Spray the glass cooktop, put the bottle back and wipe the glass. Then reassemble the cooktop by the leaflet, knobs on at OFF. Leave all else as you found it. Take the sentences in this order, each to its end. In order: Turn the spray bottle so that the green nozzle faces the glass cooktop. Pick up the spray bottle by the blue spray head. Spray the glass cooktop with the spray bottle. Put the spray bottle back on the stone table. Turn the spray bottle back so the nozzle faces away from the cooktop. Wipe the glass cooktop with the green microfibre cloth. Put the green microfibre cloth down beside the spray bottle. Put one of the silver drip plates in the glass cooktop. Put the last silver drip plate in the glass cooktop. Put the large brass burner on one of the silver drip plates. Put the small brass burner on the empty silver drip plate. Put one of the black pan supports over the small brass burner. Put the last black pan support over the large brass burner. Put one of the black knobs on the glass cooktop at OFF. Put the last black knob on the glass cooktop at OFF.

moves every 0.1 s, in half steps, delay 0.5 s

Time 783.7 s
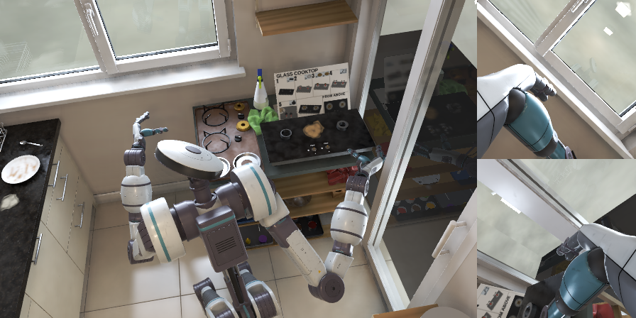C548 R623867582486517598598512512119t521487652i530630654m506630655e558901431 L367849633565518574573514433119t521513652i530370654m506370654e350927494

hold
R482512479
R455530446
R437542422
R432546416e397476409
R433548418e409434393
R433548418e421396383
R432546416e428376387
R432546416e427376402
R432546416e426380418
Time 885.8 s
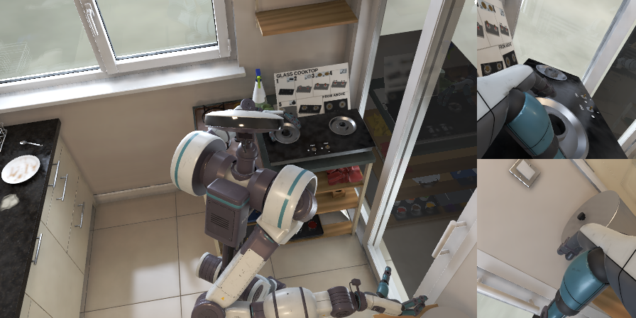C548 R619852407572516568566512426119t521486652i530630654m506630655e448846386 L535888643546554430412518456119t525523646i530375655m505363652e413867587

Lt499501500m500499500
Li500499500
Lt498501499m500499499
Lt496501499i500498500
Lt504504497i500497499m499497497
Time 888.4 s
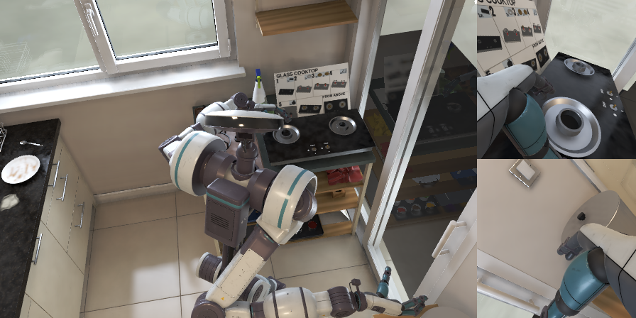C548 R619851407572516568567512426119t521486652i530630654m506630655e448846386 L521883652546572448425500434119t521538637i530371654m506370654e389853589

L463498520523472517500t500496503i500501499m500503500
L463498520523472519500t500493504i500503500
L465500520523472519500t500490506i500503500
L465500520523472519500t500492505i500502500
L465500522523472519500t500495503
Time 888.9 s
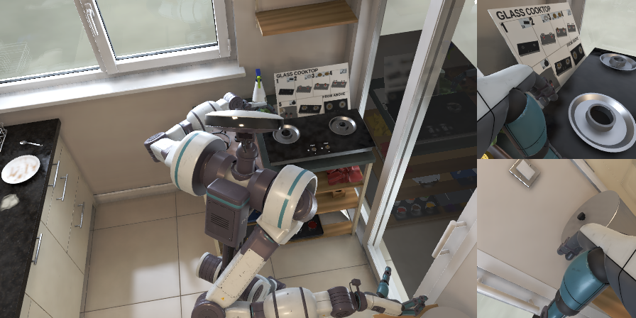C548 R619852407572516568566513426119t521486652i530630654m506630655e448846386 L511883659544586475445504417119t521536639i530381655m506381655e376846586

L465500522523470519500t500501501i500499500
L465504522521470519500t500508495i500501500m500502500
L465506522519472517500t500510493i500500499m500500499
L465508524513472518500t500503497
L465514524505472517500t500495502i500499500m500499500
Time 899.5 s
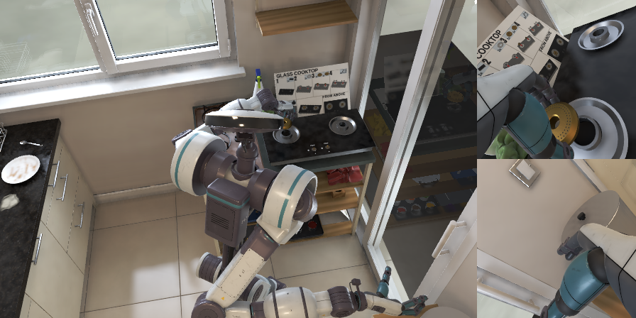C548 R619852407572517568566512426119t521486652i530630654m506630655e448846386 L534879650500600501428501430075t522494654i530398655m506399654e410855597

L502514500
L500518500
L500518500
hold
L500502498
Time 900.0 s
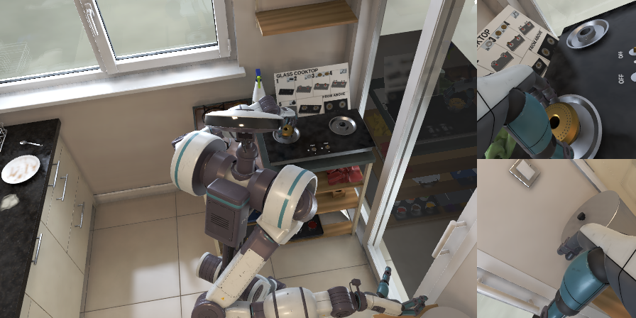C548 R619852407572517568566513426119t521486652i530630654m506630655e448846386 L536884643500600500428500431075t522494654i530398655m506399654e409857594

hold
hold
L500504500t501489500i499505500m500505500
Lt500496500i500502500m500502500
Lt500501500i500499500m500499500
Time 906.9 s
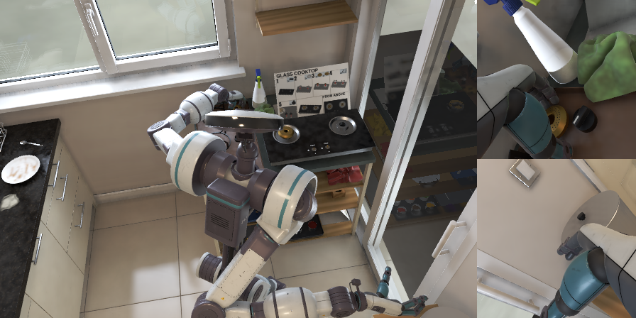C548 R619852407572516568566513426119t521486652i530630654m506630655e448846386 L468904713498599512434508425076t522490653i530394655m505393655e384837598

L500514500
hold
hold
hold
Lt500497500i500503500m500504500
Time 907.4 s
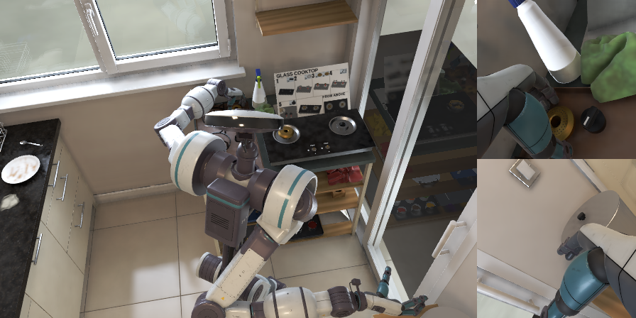C548 R619852407572517568566512426119t521486652i530630654m506630655e448846386 L467905718500600500430500429076t522490653i530394655m506394655e393837602

Lt500493500i500507500m500507500
Lt500490500i500510500m500510500
Lt500489500i500510500m500505500
Lt500502500i500505500m500501500
Lt500497499i500502499m500502499
Lt500491499i500505499m500504499
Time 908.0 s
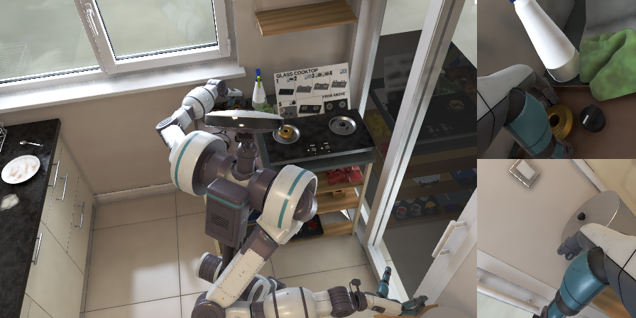C548 R619852407572516568566513426119t521486652i530630654m506630655e448846386 L467906717500600500429500429074t522489653i530394655m506395655e393837602

Lt501484498i500507499m500505499
Lt501486499
Lt501485498i499510499m500506499
L500488500t501485499e492488503
L500466500
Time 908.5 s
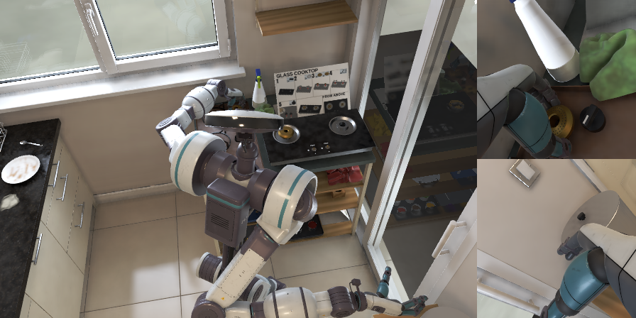C548 R619852407572516568566513426119t521486652i530630654m506630655e448846386 L467906717500600500429500429062t521485653i530403655m506402655e393837602

L497448494
L498444484
L495456483
hold
hold
hold
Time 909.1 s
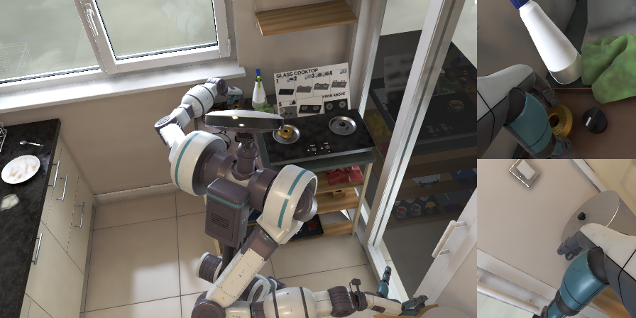C548 R619851407572516568566512426119t521486652i530630654m506630655e448846386 L467901717500600500429500429059t522483653i530403654m506403654e391834603

L500498500
L513486482
L535466452
L554450431
L561446422
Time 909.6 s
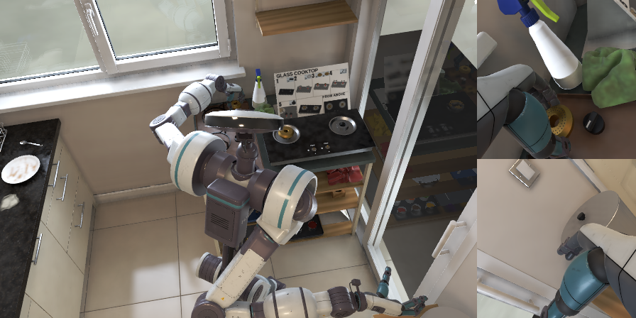C548 R619852407572517568566512426119t521486652i530630654m506630655e448846386 L466895715500600500429500429059t522483653i530403654m506403654e387832602

L563452423
L568458429
L575464436e509496507
L582472443e522502513
L589482448e539512514
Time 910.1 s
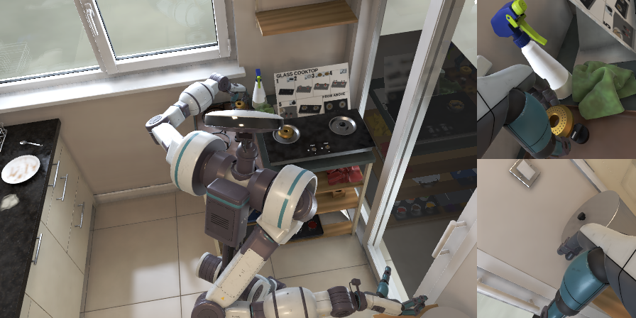C548 R619851407572516568566513426119t521486652i530630654m506630655e448846386 L476887702500600501429500429059t522483653i530403654m506403654e381830600

L596492453e551522516
L601492460
L603500459498502500500
L605498461
L606496463
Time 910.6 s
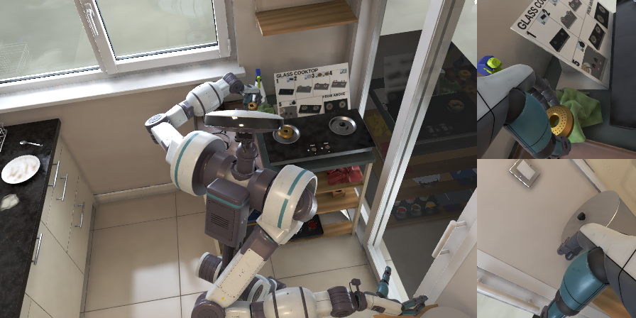C548 R619852407572517568566512426119t521486652i530630654m506630655e448846386 L496879686500600500429500429059t522483653i530403654m506403654e384831601

L603500461t500485498i500509499
L603498461e579516514
L603498461e581512512
L603500461e584512509
L603498461502502500500e586512505
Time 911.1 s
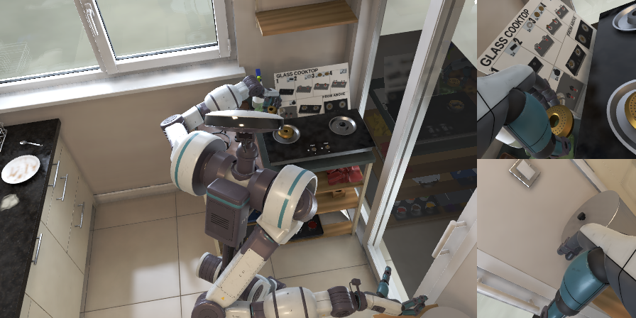C548 R619851407572516568566512426119t521486652i530630654m506630655e448846386 L520878676500600500429500430059t522483653i530403654m506403654e399836605

L603500461e587512502
L605498461e589508500
L603500461e591506498
L602498466e592502496
L600498476e592498494
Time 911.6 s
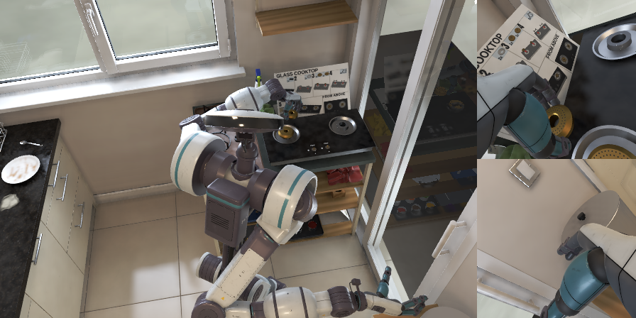C548 R619852407572517568566512426119t521486652i530630654m506630655e448846386 L547878667500600499429499430059t521483653i530403654m506403654e420841608

L597498485e592492494
L594500495
L590498508
L588498519
L585498527
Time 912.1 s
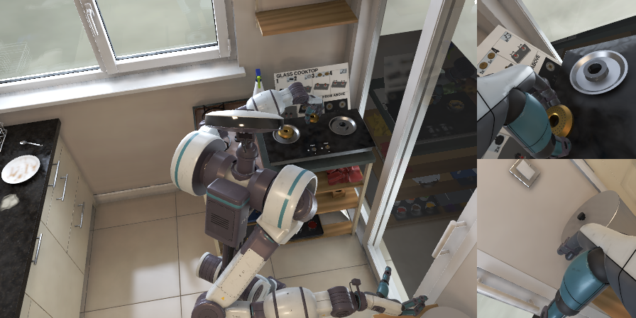C548 R619852407572517567566512426119t521486652i530630654m506630655e448846386 L575878657500600500428499430059t521483653i530403654m506403654e444843608

L584498529
L565500524
L532498513
hold
hold
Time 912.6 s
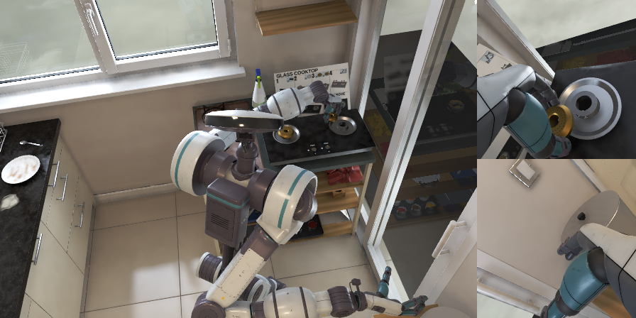C548 R619852407572517567566512426119t521486652i530630654m506630655e448846386 L601878660499600499428499430059t521483653i530403654m506403654e474837605

hold
L500500500
hold
L502500500
hold
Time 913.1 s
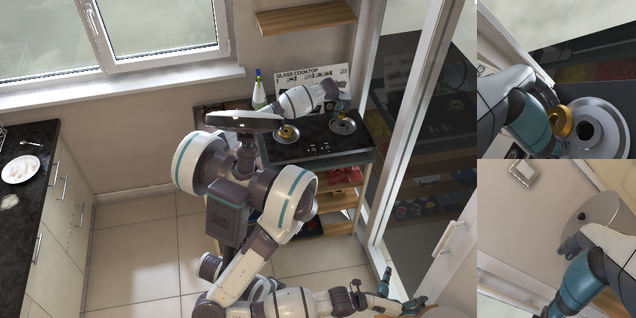C548 R619852407572516568566512426119t521486652i530630654m506630655e448846386 L609878663500600500428500430059t521483653i530403654m506403654e484833602

hold
L505506483
L511514466
L511520456
L510516458e497514494
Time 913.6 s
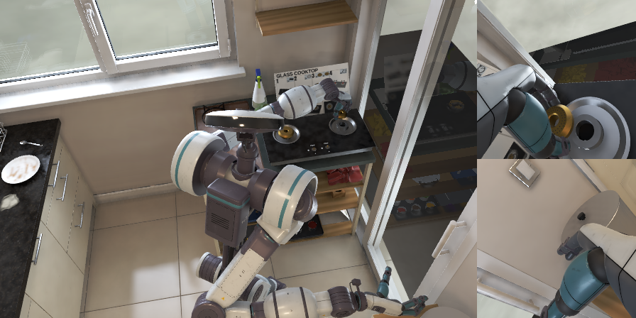C548 R619852407572517568566513426119t521486652i530630654m506630655e448846386 L610878663500600500428500430059t521483653i530403654m506403654e484833602

L507516468e497508496
L505514483
L501514494
L500516498
L500516500
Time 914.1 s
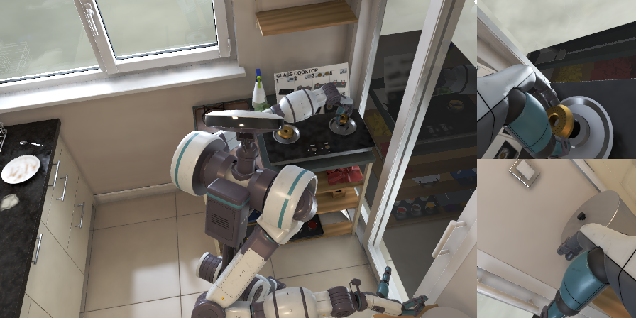C548 R619852407572517568566513426119t521486652i530630654m506630655e448846386 L612881656500600500428500430059t521483653i530403654m506403654e484836601

L500518500
hold
L500506500
hold
hold
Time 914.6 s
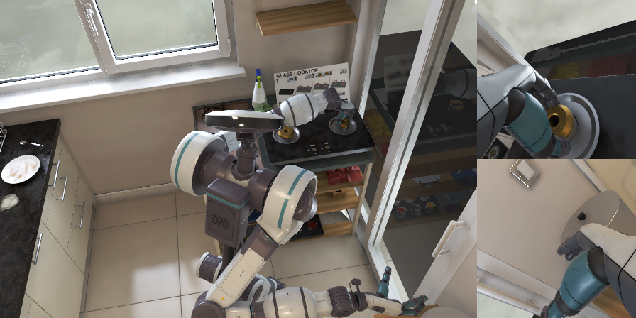C548 R619852407572516568566513426119t521486652i530630654m506630655e448846386 L612885653500600500428500430059t521483653i530403654m506403654e484838600

Lt501492500i500504500m500503500
Lt500499500i500500501m500501500
Lt500501500i500499500m500499500
hold
L500504500t500501500i500499500m500499500
Li500499500m500499500
Lt500504500i500495500m500495500
Lt500506500i500494500m500493500
Lt500504500i500495500
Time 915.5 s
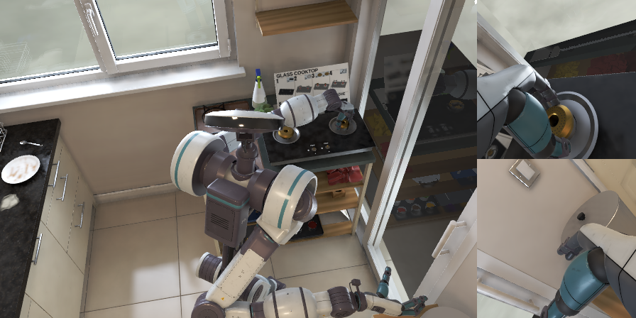C548 R619852407572517568566513426119t521486652i530630654m506630655e448846386 L612887653500600500428500430062t521484653i530402655m506402655e484839599

hold
hold
hold
hold
Lt500499500
hold
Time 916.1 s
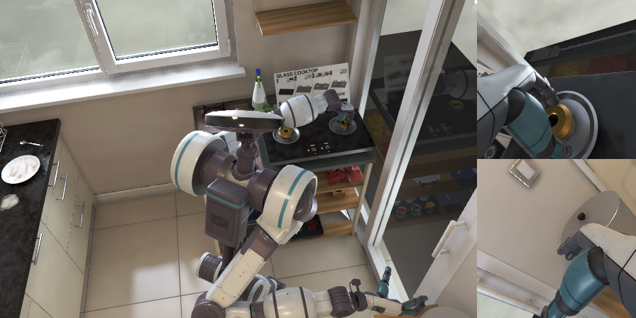C548 R619852407572516568566513426119t521486652i530630654m506630655e448846386 L612887653500600500428500430074t521490653i530396655m506395654e484839599

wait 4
L498500498
hold
L500500500
hold
L500492500t500498500i500502500m500502500
L498456500500504500500t500495500i500505500m500505500
L492422501502508500500t500491500i500508500m500508500
L460430504502516502500t500490500i500510500m500510500
L422470504505522503500t500489500i500511500m500511500e416500533
L396496508505524503500t500490500i500511500m500511500e392512533
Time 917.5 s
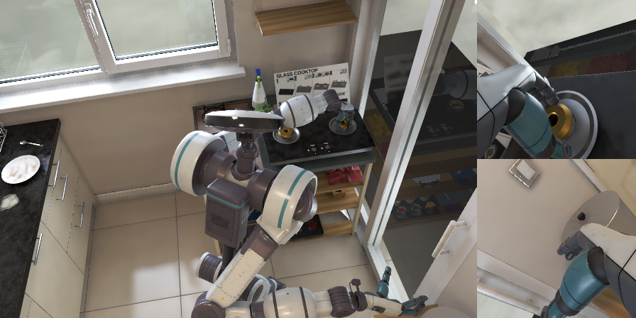C548 R619852407572516568566512426119t521486652i530630654m506630655e448846386 L612887653500600500428500430074t521489653i530395655m506395654e484839599

L388498510505526503500t500491500i500511500m500511500e385512528
L388502508503526506500t500492500i500505500m500505500e386510524
L389502505503524506500t500497500i500504500m500504500e387506518
L390502507505524503500t500497500e389500513
L390500507505526503500t500498499i500504499m500502499
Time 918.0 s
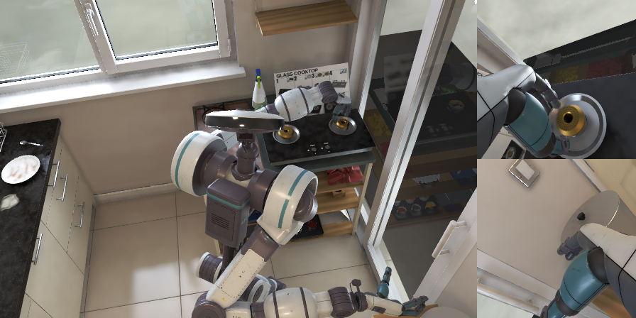C548 R620852406572517568566513426119t521486652i530630654m506630655e448846386 L605875653499600503421501438050t521478653i530407655m506406655e474837605

L388502508503526504500t500499500i500501500m500501500
L388502508503526504500t500499500i500499500
L388504510503524506500
L388502508505524505500
L388502508505526503500
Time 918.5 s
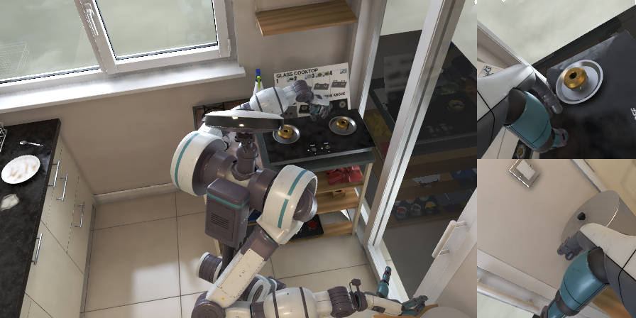C548 R619852407572516568567513426119t521486652i530630654m506630655e448846386 L576874655497599510410502457030t522468653i530418655m506417655e444839610

L388502508505526503500
L388502508503524504500e403468487
L388502508503524506500
L388500510505526505500
L388502508505526503500
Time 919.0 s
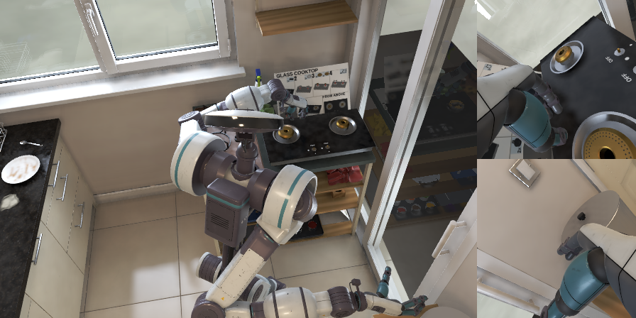C548 R619852407572516568567513426119t521486652i530630654m506630655e448846386 L547875657497599516402500479028t522466653i530418654m506418655e416836610

L388502508505524503500
L388502508503524504500
L388502510503526504500
L388502510505526505500
L388502508505524505500
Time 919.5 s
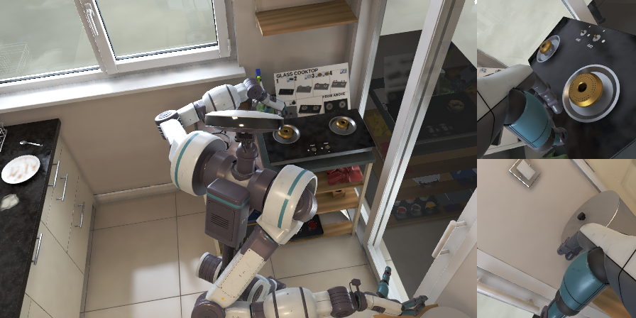C548 R619852407572516568567513426119t521486652i530630654m506630655e448846386 L515874659498597523400497504028t522466653i530418655m506418655e386827604

L388502508505524503500e434452466
L388504508505524503500
L390508509503524506500
L400520508497524507500
L410532510491524507500
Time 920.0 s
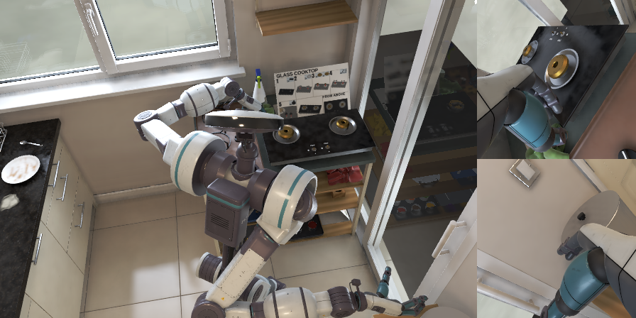C548 R619852407572516568567513426119t521486652i530630654m506630655e448846386 L489875661501596528403494524028t522466653i530418655m506418655e369820597

L423546510483524511500
L435554510482522513500
L462538506487514510500
L484516502
L498500500498500502500
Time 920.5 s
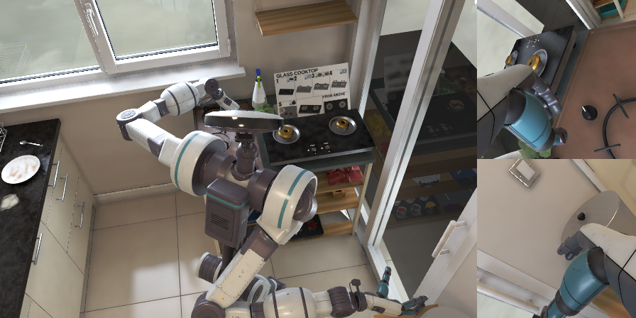C548 R619852407572516568567513426119t521486652i530630654m506630655e448846386 L462876663504595530411490545028t522466653i530418655m506418655e355810588

hold
L500504502496500501500
L502522510484500502500
L502538516472502502500
L504544514472502502500
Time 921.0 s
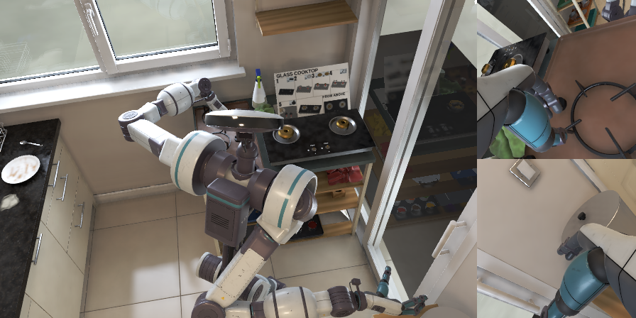C548 R619851407572517568566512426119t521486652i530630654m506630655e448846386 L448885664502598520420490559028t522466653i530418655m506418655e357812589

L504540510480500503500
L503536504490500504500e527516514
L500530500
L498518498500500500500
hold
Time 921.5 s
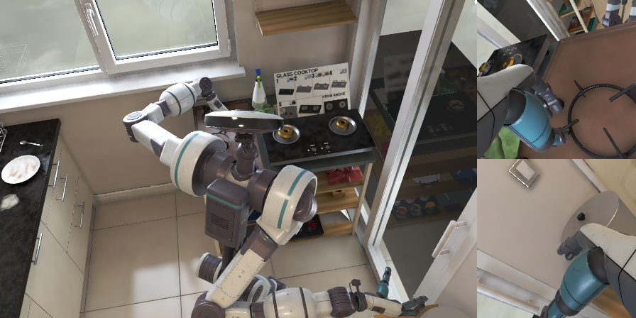C548 R619852406572516568566513426119t521486652i530630654m506630655e448846386 L448889665501600509420495560028t522466653i530418655m506418655e363818593

hold
Lt500499500i500501500m500502500
Lt500495500i500505500m500505500
Lm500505500
Lt500496500i500505500m500505500
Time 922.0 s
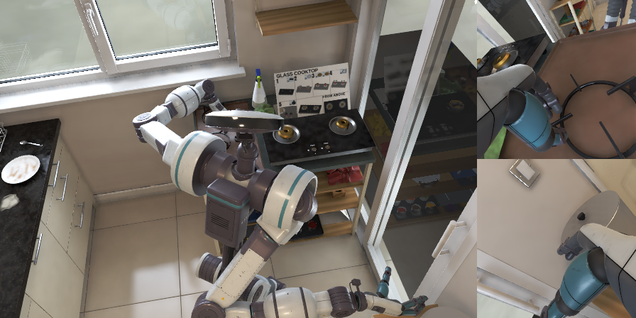C548 R619852407572516568566513426119t521486652i530630654m506630655e448846386 L448898665500600500421500561028t522466653i530418655m506418655e370823596

Lt500496500i500505500m500505500
Lt500496500i500505500m500505500
Lt499496500i500505500m500505500
Lt499496500i500505500m500506500
Lt500496500i500505500m500506500
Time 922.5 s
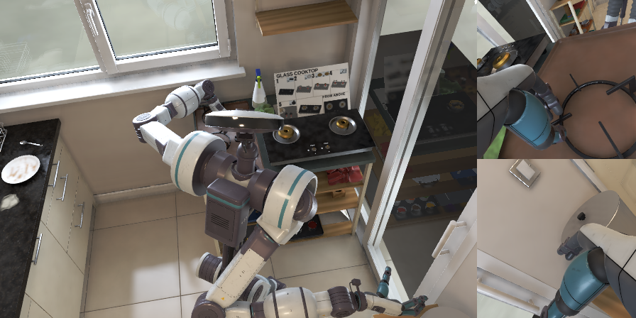C548 R619852407572516568566513426119t521486652i530630654m506630655e448846386 L448898665500600500420500561018t522461653i530423655m506423655e369823596

Lt500495500i500506500m500506500
Lt500495500i500505500m500501500
Lt500495498i500503498m500502498
Lt502485494i499509495m501506496
Lt503476490i499515493m501510495
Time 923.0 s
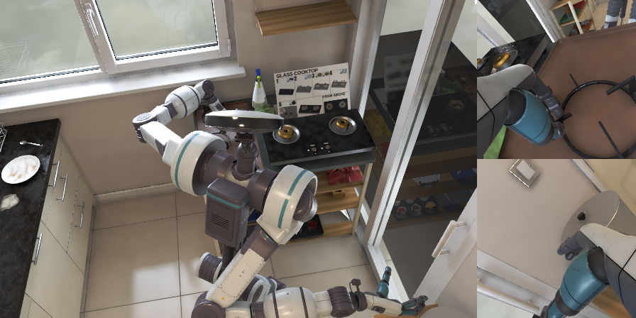C548 R619852407572516568566513426119t521486652i530630654m506630655e448846386 L448898665500600500420500561005t521456653i530430655m506431655e369823596

Lt503474489i499516493
hold
L502494500m501510495
L502470500i500516493
L500442502
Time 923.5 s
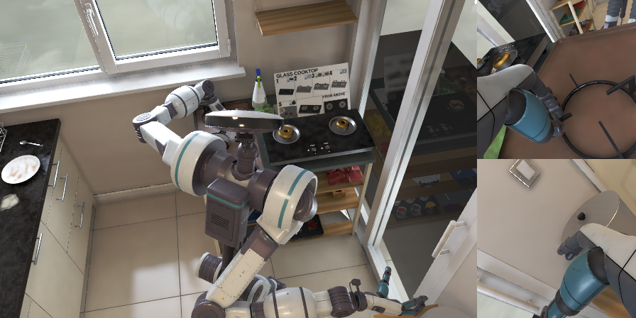C548 R619852407572516568566512426119t521486652i530630654m506630655e448846386 L448898666500600500420500561000t522452653i530434654m506434654e369823596

L498428502
L500432498
L502456498
L500482500
hold
hold
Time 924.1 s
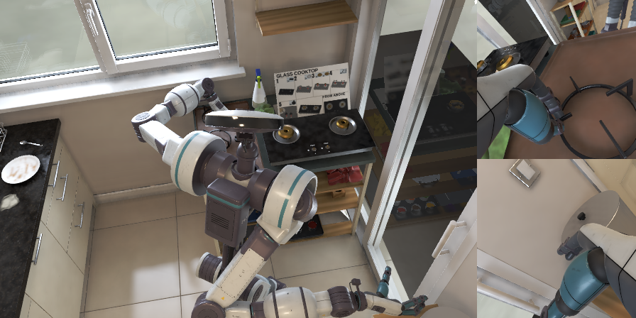C548 R619851407572516568566512426119t521486652i530630654m506630655e448846386 L449892666500600500420500561000t522452652i530433654m507434654e368821596

L538476500498488500500
L577454498498476500500e516494514
L597442497498470500500
L595444499498470500500
L595448499496470499500
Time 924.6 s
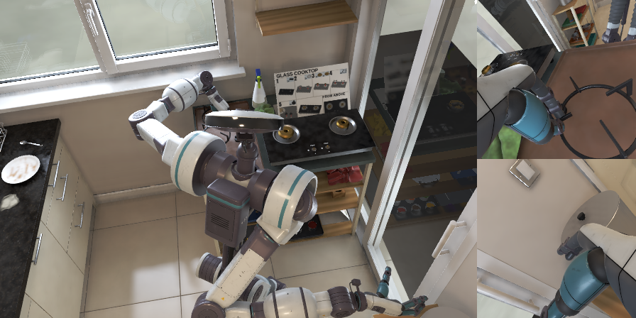C548 R619852407572517568566513426119t521486652i530630654m506630655e448846386 L449883666500600500420500561000t522452652i531434654m507434654e367818596

L595448499497470496500
L597456497497470496500
L599462499498470498500m500508497e534500521
L603472498498470498500
L605480498500470498500
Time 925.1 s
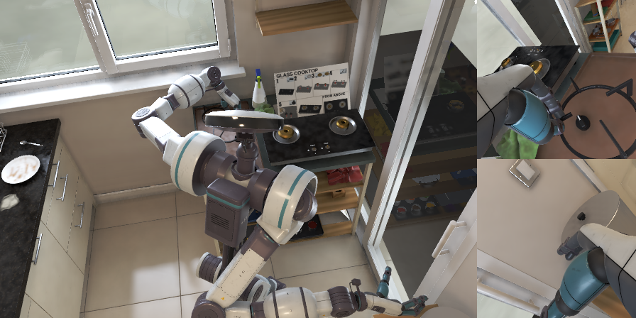C548 R619852407572517568566513426119t521486652i530630654m506630655e448846386 L466872665500600499410500544000t522452652i531433654m507434654e371817599

L607490497500470498500
L607496499498470498500
L609498497498470498500
L609500497500468498500e562510521
L609500497500468498500e564508518
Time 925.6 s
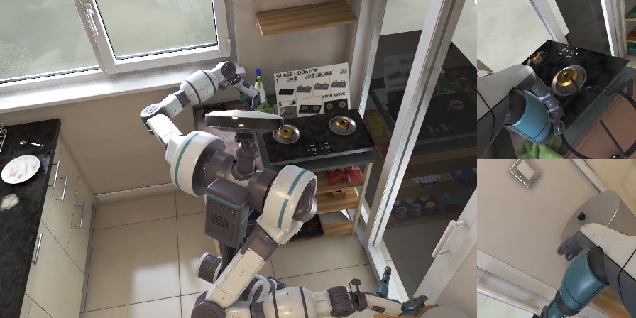C548 R619852407572516568566512426119t521486652i530630654m506630655e448846386 L492862665502600497402502519000t522452652i531434654m507434654e381818605

L609498497499470496500e570510519
L609502497500470498500e576512518
L609502499500470498500e579512516
L611498499500470498500e585510513
L611500497500470498500e589508510
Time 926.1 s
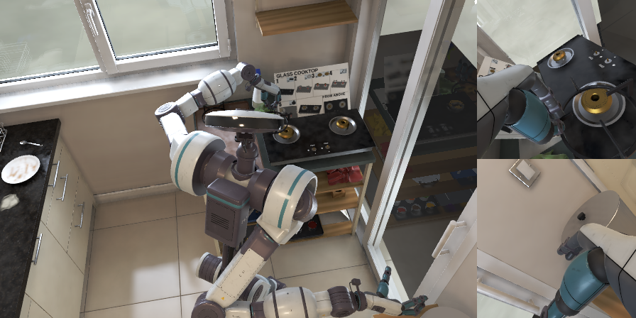C548 R619851407572516568566512426119t521486652i530630654m506630655e448846386 L522861665503600495401503488000t522452652i531433654m507434654e400822612

L609500497500470498500e592508508
L609500497500470498500e594506505
L609500497500470498500
L609502497500470498500
L607504497500468498500
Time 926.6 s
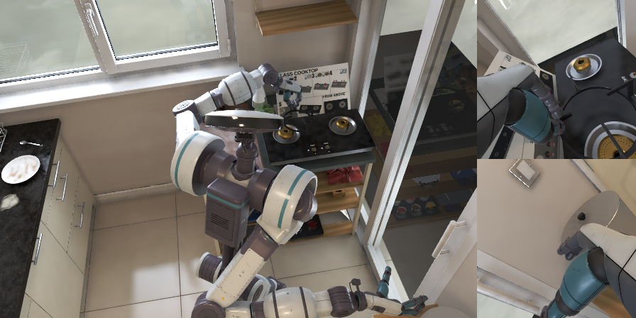C548 R619852407572517568566512426119t521486652i530630654m506630655e448846386 L551860664506600495407504462000t522452652i531433654m507434654e422825616

L601510498500468498500
L590524496500470498500
L574536496500474498500
L546552499502482500500e548514482
L520558501m500509496e520518487
